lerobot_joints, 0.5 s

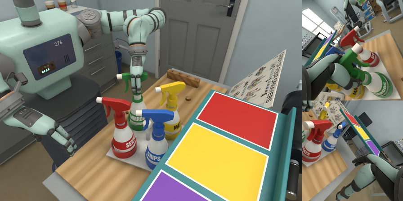R joints 90 92 -64 129 103 -77 72, 455 -231 254, 0 0 -100, 96 27 0, 81, tips 13 -10 103, 20 89 104, 5 89 105. L joints 80 66 -54 124 102 -77 50, 443 91 214, 0 0 -100, -63 78 0, 29, tips 12 -17 104, 20 -59 105, 5 -59 106. Torso joints 229. Base. Camera 792 -306 607, -44 61 -66, 82 57 -2
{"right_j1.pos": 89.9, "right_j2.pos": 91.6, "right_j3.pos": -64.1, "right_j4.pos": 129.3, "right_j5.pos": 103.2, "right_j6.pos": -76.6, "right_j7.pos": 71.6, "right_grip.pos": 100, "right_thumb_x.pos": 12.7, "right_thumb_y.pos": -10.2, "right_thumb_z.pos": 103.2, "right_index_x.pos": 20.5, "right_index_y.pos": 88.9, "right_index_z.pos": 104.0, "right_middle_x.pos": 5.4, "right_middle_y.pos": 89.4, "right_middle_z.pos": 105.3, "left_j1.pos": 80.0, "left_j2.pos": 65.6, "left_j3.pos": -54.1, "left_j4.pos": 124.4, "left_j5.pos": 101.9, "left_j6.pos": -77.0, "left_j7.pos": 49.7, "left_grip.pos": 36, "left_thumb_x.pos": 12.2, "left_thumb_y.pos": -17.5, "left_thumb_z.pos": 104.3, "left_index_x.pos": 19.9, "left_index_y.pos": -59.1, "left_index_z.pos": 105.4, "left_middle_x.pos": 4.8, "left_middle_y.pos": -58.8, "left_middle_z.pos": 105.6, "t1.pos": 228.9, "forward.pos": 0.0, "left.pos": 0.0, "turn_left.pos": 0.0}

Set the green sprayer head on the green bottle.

{"right_j1.pos": 89.9, "right_j2.pos": 91.6, "right_j3.pos": -64.1, "right_j4.pos": 129.3, "right_j5.pos": 103.2, "right_j6.pos": -76.6, "right_j7.pos": 71.6, "right_grip.pos": 100, "right_thumb_x.pos": 12.7, "right_thumb_y.pos": -10.5, "right_thumb_z.pos": 103.1, "right_index_x.pos": 20.4, "right_index_y.pos": 89.1, "right_index_z.pos": 103.9, "right_middle_x.pos": 5.4, "right_middle_y.pos": 89.6, "right_middle_z.pos": 105.3, "left_j1.pos": 78.4, "left_j2.pos": 65.2, "left_j3.pos": -54.6, "left_j4.pos": 124.9, "left_j5.pos": 99.5, "left_j6.pos": -76.1, "left_j7.pos": 49.8, "left_grip.pos": 17, "left_thumb_x.pos": 13.0, "left_thumb_y.pos": -31.5, "left_thumb_z.pos": 101.3, "left_index_x.pos": 18.9, "left_index_y.pos": -51.3, "left_index_z.pos": 103.5, "left_middle_x.pos": 4.7, "left_middle_y.pos": -52.9, "left_middle_z.pos": 103.6, "t1.pos": 228.9, "forward.pos": 0.0, "left.pos": 0.1, "turn_left.pos": 0.0}
